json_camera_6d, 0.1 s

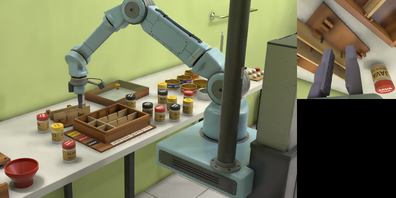R -275 22 1667, -1 94 35, 15 35 -93, 18. Base. Camera 1453, 1 -94 -35
{"arm": {"position": [-0.275, 0.022, 1.667], "rotation": [0.989, -0.043, 0.144, 0.150, 0.346, -0.926], "gripper": 0.018}, "base": [0.000, 0.000, 0.000]}

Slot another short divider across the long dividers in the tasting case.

{"arm": {"position": [-0.291, 0.016, 1.681], "rotation": [0.951, -0.097, 0.292, 0.308, 0.339, -0.889], "gripper": 0.018}, "base": [0.000, 0.000, 0.000]}
